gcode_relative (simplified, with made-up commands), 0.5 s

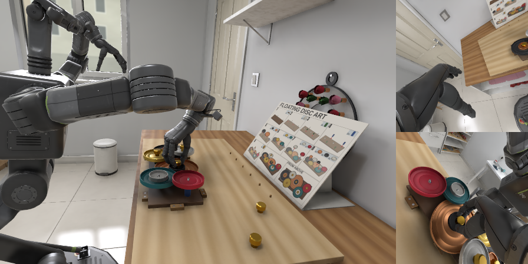R 424 -267 72, 1 -1 -100, -99 -17 -1, 19, tips 14 30 124, 24 63 125, 6 64 125, -10 40 64, -21 39 58. L 281 249 348, 0 0 -100, -100 0 0, 96, tips 15 12 123, 21 -106 124, 4 -106 125, -13 -107 122, -28 -104 102. Base. Camera 158 -883 372, 46 84 -27, 89 -46 7

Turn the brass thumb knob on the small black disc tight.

T1 G91 G1 X-0.2 Y-0.3 Z0.2 A0.1 B0.3 C-55.6 S3.1
T1 M100 (thumb) 1.3 2.4 -0.3
T1 M100 (index) -0.3 -2.4 -0.2
T1 M100 (middle) 0.0 -1.5 -0.6
T1 M100 (ring) 0.2 -0.1 -4.5
T1 M100 (little) 0.1 0.3 -2.6
